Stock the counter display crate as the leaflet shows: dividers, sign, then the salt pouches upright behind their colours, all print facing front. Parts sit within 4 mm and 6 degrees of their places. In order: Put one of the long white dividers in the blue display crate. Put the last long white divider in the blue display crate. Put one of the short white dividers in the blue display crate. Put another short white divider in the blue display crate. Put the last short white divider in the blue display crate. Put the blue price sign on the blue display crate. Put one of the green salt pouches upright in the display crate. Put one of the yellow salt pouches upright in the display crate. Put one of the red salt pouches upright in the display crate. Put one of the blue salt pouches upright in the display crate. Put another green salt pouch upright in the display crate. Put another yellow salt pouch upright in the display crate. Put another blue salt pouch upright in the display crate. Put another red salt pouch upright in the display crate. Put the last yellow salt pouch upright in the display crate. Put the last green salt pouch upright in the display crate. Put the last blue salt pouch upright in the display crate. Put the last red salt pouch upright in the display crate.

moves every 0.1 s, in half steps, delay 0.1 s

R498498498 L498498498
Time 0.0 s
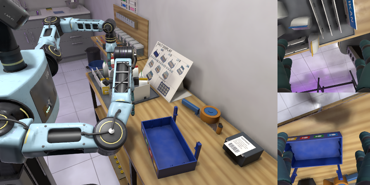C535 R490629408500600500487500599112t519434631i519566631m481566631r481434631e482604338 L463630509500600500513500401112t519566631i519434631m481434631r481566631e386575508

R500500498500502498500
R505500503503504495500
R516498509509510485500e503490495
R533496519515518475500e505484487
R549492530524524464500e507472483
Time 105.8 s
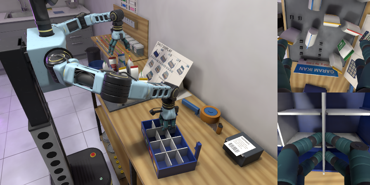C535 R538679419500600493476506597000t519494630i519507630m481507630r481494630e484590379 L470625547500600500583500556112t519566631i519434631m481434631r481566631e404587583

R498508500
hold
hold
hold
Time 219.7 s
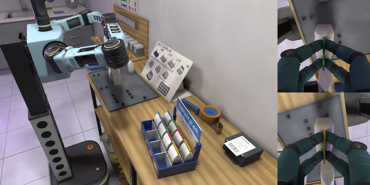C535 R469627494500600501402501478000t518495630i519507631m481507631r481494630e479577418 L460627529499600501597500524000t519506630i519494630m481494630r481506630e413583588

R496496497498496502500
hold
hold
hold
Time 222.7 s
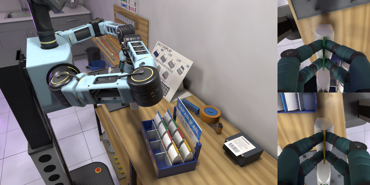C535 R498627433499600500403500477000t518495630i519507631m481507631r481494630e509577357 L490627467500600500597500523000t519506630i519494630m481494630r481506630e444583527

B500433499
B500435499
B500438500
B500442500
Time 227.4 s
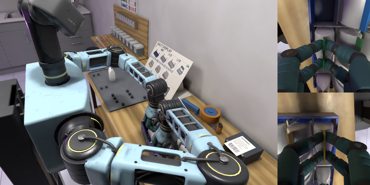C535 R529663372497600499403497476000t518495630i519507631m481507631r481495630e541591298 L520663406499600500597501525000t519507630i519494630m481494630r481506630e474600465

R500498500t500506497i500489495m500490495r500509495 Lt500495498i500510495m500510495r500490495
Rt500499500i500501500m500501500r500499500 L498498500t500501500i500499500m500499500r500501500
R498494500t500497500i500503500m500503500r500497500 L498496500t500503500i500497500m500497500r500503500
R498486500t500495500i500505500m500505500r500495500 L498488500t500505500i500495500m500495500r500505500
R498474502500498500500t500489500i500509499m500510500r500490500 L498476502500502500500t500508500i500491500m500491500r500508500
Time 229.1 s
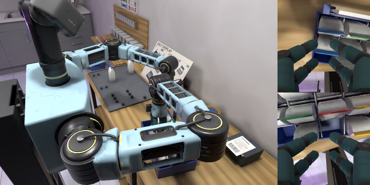C535 R523652399501600498530497405018t518483631i519517631m481517631r481483631e541588327 L537650434499600501520501402018t519517631i519483631m481483631r481517631e470592470

R482502572502374502500 L544492574498628498500
R482502572502374500500 L544494574498628498500
R482502572504372503500 L543494572500628500500
R482500572504372503500 L543494572500626498500
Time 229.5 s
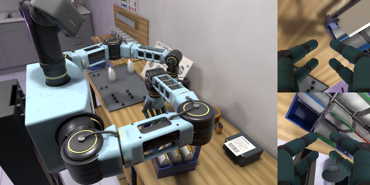C535 R520653410501600498583498444018t518483631i519517631m481517631r481483631e539589336 L544649446500600500454500411018t519517631i519483631m481483631r481517631e470592469

R482500568502376502500 L540502565500616498500
R483500564502384500500 L536512556500602498500
R486500550502408500500 L523522537502572498500
R489500535502434500500 L512524521502542498500
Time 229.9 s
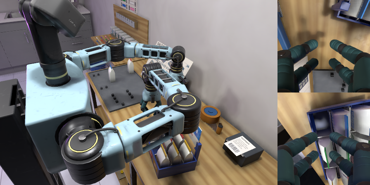C535 R517653423500600499599500514018t518483631i519517631m481517631r481483631e534591347 L550650458500600499409499460018t519517631i519483631m481483631r481517631e474592466

R493500517502464500500 L503518507502518498500
L500508500
hold
hold
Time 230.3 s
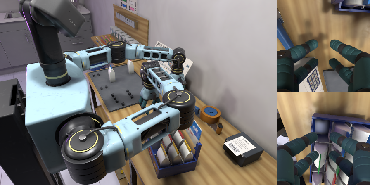C535 R516653426500600499594500535018t518483631i519517631m481517631r481483631e531591352 L551653460500600500404500471018t519517631i519483631m481483631r481517631e475594465

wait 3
R501498496 L499498496
R501498494 L499498494
hold
hold
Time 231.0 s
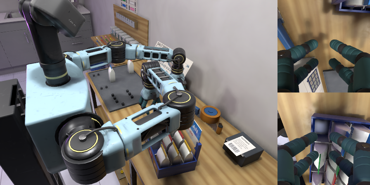C535 R516653426500600499594500535018t518483631i519517631m481517631r481483631e531591351 L552653459500600500404500471018t519517631i519483631m481483631r481517631e475594464

R498500498
hold
hold
B500501500
B500505500
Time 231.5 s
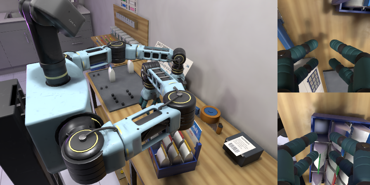C535 R516653426500600500594500535018t518483631i519517631m481517631r481483631e531591351 L552653459500600500404500471018t519517631i519483631m481483631r481517631e475594464

B500512500
B500519500
B500525500
B500530500
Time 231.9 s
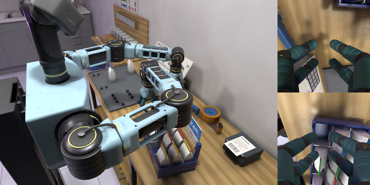C535 R513653432500600500594500535018t518483631i519517631m481517631r481483631e528591358 L549653465500600500404500471018t519517631i519483631m481483631r481517631e472594471

L496498501 B500536501
B500541501
B500546500
B500551500
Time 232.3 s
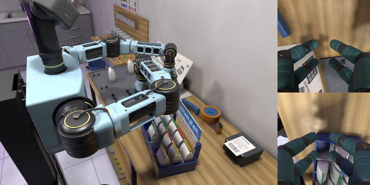C535 R507653445500600500594500535018t518483631i519517631m481517631r481483631e523591368 L543653478500600500404500471018t519517631i519483631m481483631r481517631e467594481

B500556500
B500559501
B500561501
B500564500
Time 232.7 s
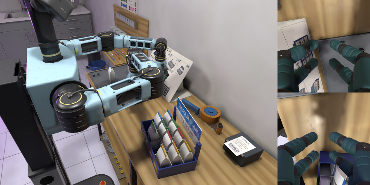C535 R495653469500600500593500535018t518483631i519517631m481517631r481483631e510591395 L531653503500600500404500471018t519517631i519483631m481483631r481517631e454594508

B500566500
B500567500
B500568501
B500568501
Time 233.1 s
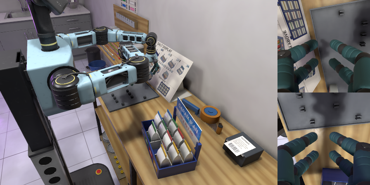C535 R485653491500600500594500535018t518483631i519517631m481517631r481483631e501591413 L520653524500600500404500471018t519517631i519483631m481483631r481517631e445594526

B500568501
B499566500
B499565500
B500562500
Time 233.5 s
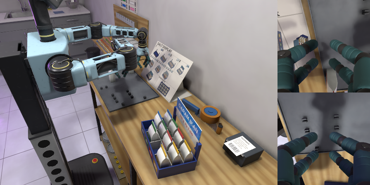C535 R472653517500600499593500536018t518483631i519517631m481517631r481483631e489591439 L507653550500600500404500471018t519517631i519483631m481483631r481517631e432594552

B500559501
B500556501
B500552500
B500547500
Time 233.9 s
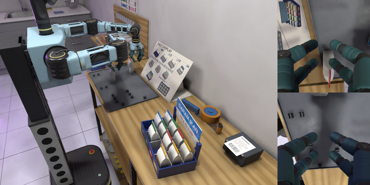C535 R461653539500600499593500536018t518483631i519517631m481517631r481483631e478591462 L497653572500600500404500471018t519517631i519483631m481483631r481517631e421594574

B500542500
B500537500
B500532500
B500526501
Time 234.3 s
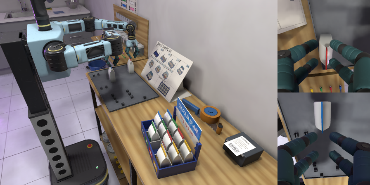C535 R454653554500600499593500536018t518483631i519517631m481517631r481483631e470591478 L489653588500600500404500471018t519517631i519483631m481483631r481517631e413594590

B500520500
B500513500
B500507500
hold
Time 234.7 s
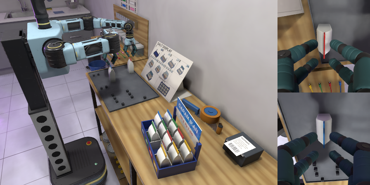C535 R450653561500600499593500536018t518483631i519517631m481517631r481483631e466591486 L485653595500600500404500471018t519517631i519483631m481483631r481517631e409594599

hold
hold
hold
R498500500 L496500499
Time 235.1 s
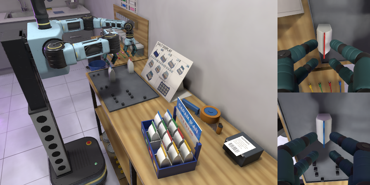C535 R450653561500600500593500536018t518483631i519517631m481517631r481483631e466591486 L486653594500600500404500471018t519517631i519483631m481483631r481517631e409594599

R498510500 L496510501
R498522500 L496522501
R496540501 L495540503
R496550501 L495550503
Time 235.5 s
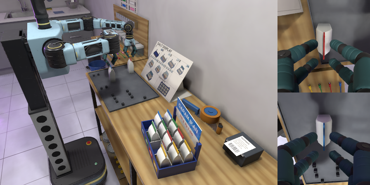C535 R450655561500600499593500536018t518483631i519517631m481517631r481483631e466592487 L485655595500600500404500471018t519517631i519483631m481483631r481517631e409595599

R498546502 L495548503
R498534500 L498534502
L496518499
hold
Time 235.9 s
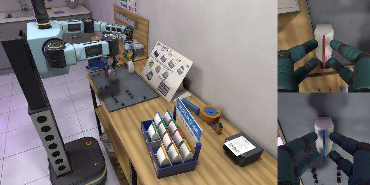C535 R450663562500600499593500536018t518483631i519517631m481517631r481483631e465596488 L485663596500600500404500471018t519517631i519483631m481483631r481517631e409598599

hold
hold
L498498498
Rt500504500i500495500m500495500r500506500 Lt500495500i500504500m500504500r500496500
hold
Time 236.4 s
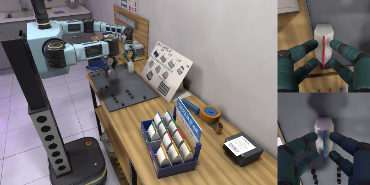C535 R450664562500600499593500536017t518483631i519516631m481517631r481484631e465596488 L485664596500600500404500471017t519516631i519483631m481483631r481517631e408599599

Rt500504500m500495500 Lt500495500r500496500
Rt500504500i500495500m500495500r500506500 Lt500495500i500504500m500504500r500496500
R498500498t500504500i500495500m500495500r500506500 Lt500495500i500504500m500504500r500496500
Rt500504500i500495500m500495500r500506500 Lt500495500r500496500
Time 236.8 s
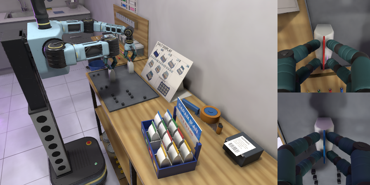C535 R450663562500600500593500536007t518488631i519511631m481511631r481490631e465596488 L485664596500600500404500471007t519511631i519487631m481487631r481512631e408599599

Rt500504500i500495500m500495500r500505500 Lt500495500i500504500m500504500r500496500
Rt500504501i500500499m500499500r500501500 Li500504500m500504500r500496500
Rt500504500i500501499 Lt500500499i500504500r500496500
R499500496502500500500t500501500i500497499m500497499r500504498 L501498496500498500500t500500499i500499500m500499500r500495500
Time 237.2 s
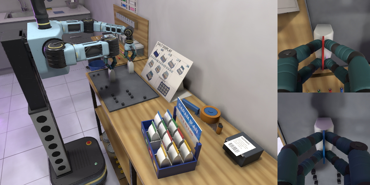C535 R450664562500600500593500536001t518492631i519509631m481509632r481492632e465596488 L485664596500600500404500471000t519507632i519491631m481490631r481508631e408599599

R501500496t500508495i500482492m500482491r500518491 L501496496t500489495i500513494m500513494r500487494
R501494496502502500500t500517490i500469482m500469481r500530481 L501490496t500479489i500526484m500526484r500475484
R501486496500504500500t500523485i500463473m500463472r500537472 L499476496t500474484i500536474m500536474r500467474
R499474496500510500500i500465474m500464473 L498446498r500468475
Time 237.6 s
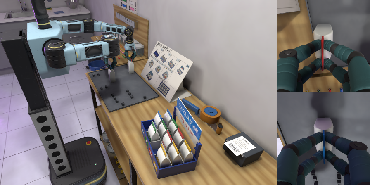C535 R450663562500600500594500535000t518493630i519506630m481507631r481494631e465596487 L485663596500600500405500470000t519505630i519491631m481492630r481505630e409599598

R499468494500520500500i500466475 L496416497t500477485m500534475r500469476
R500470492500532500500 L496386497
R500474490500540500500 L497370495
R500478488500544500500 L499366496
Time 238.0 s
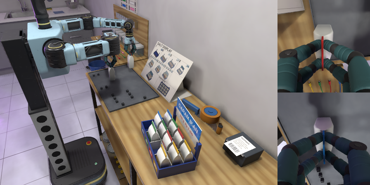C535 R450659561500600500598500519000t518494630i519506630m481507631r481494631e466594486 L485646596501600500405501470000t519504630i519492631m481492630r481505630e408591600

R502480488500546500500 L497374495500500502500
R502480488500546500500 L497398495
R502480488500546500500 L497426495
R502480488500546500500 L496460497
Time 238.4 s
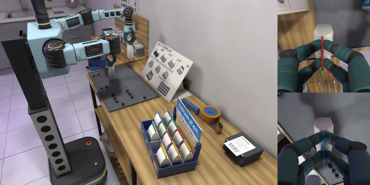C535 R451656560500600500600500495000t518494630i519506630m481507631r481494631e467593485 L485628596500600500405500470000t519504630i519492631m481492630r481505630e409584599

R502482490500548500500
R502482490500546500500
R500482490500546500500
R500480488500546500500
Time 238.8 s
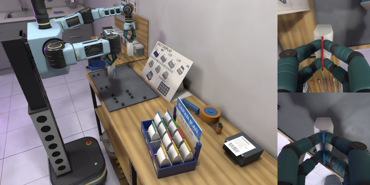C535 R452653559500600500594500467000t518494630i519506630m481507631r481494631e468591484 L485625596500600500405500470000t519504630i519492631m481492630r481505630e409582597

R500480488500546500500 L497496495t500478486i500535473
R502480488500546500500
R502482488500546500500
R502482488500546500500
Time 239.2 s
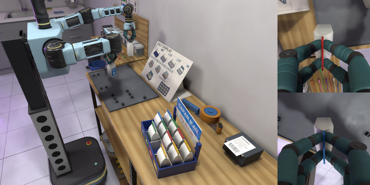C535 R452650557500600500581500442000t518494630i519506630m481507631r481494631e468589482 L485625596500600500405500470000t519504630i519492630m481492630r481505630e409582597

R502482488500546500500
R502480488500546500500
R500480488500548500500
R500480488500548500500
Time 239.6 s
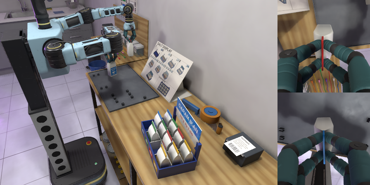C535 R453647556500600501562501421000t518494630i519506630m481507631r481494631e469588481 L485625596500600500405500470000t519504630i519492630m481492630r481505630e409582597

R500482490500546500500
R502482490500546500500
R502482490500546500500
R500480488500546500500
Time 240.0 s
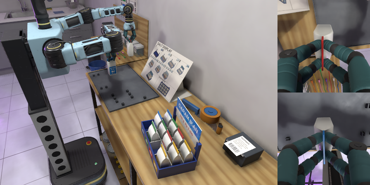C535 R453644554500600501533501406000t518494630i519506630m481507631r481494631e470586479 L485625596500600500405500470000t519504630i519492630m481492630r481505630e409582597

R500480488500546500500
R500480488500546500500
R500482488500546500500
R500482488500546500500
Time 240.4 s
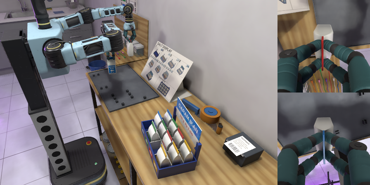C535 R454641552500600501506501400000t518494630i519506630m481507631r481494631e471584477 L485625596500600500405500470000t519504630i519492630m481492630r481505630e409582597

R502482488500546502500 Lt500479487
R502480488500546502500
R500480488498546500500
R500480488498546500500
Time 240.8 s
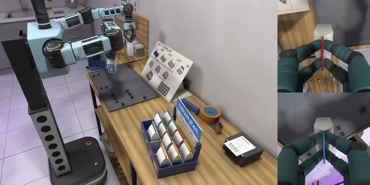C535 R454638551500600500477500403000t518494630i519506630m481507631r481494631e471583476 L485625596500600500405500470000t519504630i519492630m481492630r481505630e409582597

R500482490500546500500
R502480490500548500500
R500480488500546500500
R500480488500546500500
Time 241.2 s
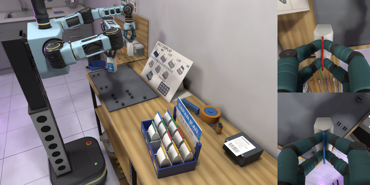C535 R455635550500600500454500411000t518494630i519506630m481507631r481494631e471581474 L485625596500600500405500470000t519504630i519492630m481492630r481505630e409582597

R500482488500546500500
R500482488500546500500
R500482488500546500500
R500480488500546500500
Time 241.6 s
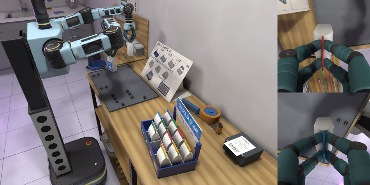C535 R455632548500600500428500430000t518494630i519506630m481507631r481494631e472579472 L485625596500600500405500470000t519504630i519492630m481492630r481505630e409582597

R500480490500546500500
R500480490500546500500
R500482490500546500500
R500482488500546500500
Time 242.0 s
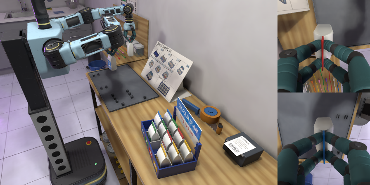C535 R456630546500600501413500450000t518494630i519506630m481507631r481494631e472577471 L485625596500600500405500470000t519504630i519492630m481492630r481505630e409582597

R500484490500542502500
R500486492500534502500
R499488494500524500500 Lt500479488i500536472m500534474
hold
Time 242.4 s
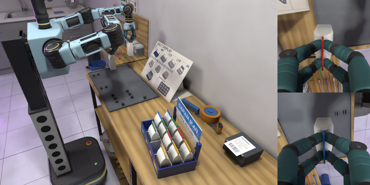C535 R456627545499600500404499472000t518494630i519506630m481507631r481494631e472576470 L485625596500600500405500470000t519504630i519492630m481492630r481505630e409582597

hold
hold
R498498498500500500500
B500496500
B500490500
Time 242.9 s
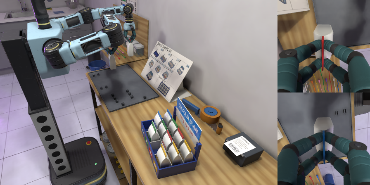C535 R456627545500600500403500476000t518494630i519506630m481507631r481494631e472575470 L485625596500600500405500470000t519505630i519492630m481492630r481505630e409582597

Ri500466476m500464472 B500482500
B500474500
B500466500
B500459500
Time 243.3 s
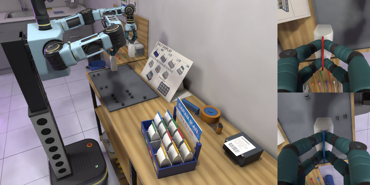C535 R461627536500600500403500476000t518494630i519506630m481507631r481494631e477575460 L490625587500600500405500470000t519505630i519492630m481492630r481505630e414582588

B500453500
B500448500
B500443500
B500438500
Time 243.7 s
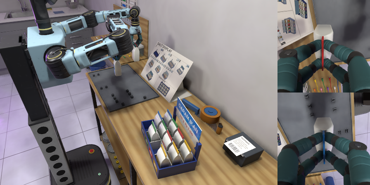C535 R470627517500600500403500476000t518494630i519506630m481507631r481494631e486575441 L499625568500600500405500470000t519505630i519492630m481492630r481505630e423582569

B500434500
B500432500
B500430499
B500428499
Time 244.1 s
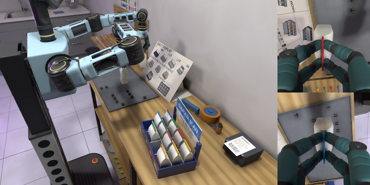C535 R481627494500600500403500476000t518494630i519506630m481507631r481494631e495575422 L510625545500600500405500470000t519505630i519492630m481492630r481505630e432582550

B500428500
B500429500
B500430500
B500432500
